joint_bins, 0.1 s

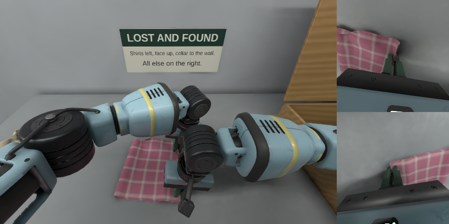R joints 110 26 -93 117 79 -78 92, 404 -31 18, 0 17 -99, 2 99 17, 6. L joints 112 -5 -91 60 79 -95 -117, 556 -31 18, 0 18 -98, -3 -98 -18, 7. Torso joints 363. Base. Head 0 40. Camera 215 0 474, 77 0 -64, 0 -100 0

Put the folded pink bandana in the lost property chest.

131 125 129 127 131 124 129 2 129 131 130 132 129 128 129 6 128 128 128 128 128 128
